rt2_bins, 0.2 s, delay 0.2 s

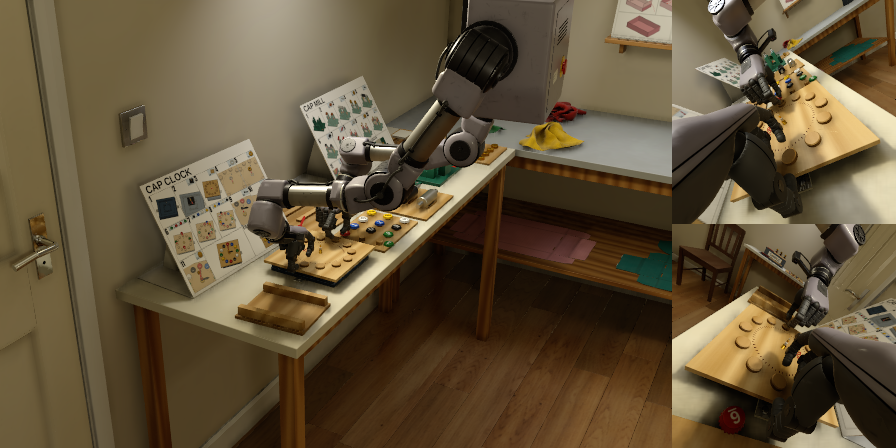R 461 -81 43, -3 18 -98, 27 95 16, 28, tips 15 17 108, 24 76 110, 5 43 74, -11 40 66, -27 38 60. L 482 95 44, -8 -16 -98, -2 99 -16, 28, tips 16 -17 109, 24 -76 110, 5 -43 74, -11 -40 65, -27 -38 59. Base. Camera -322 1805 1037, 35 -84 -42, -92 -38 0

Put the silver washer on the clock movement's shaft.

0 128 128 165 128 128 128 180 128 128 128 128 128 128 128 128 128 128 128 128 128 128 128 109 153 152 132 127 155 182 128 128 128 128 128 128 128 128 128 128 128 128 128 128 128 128 128 128
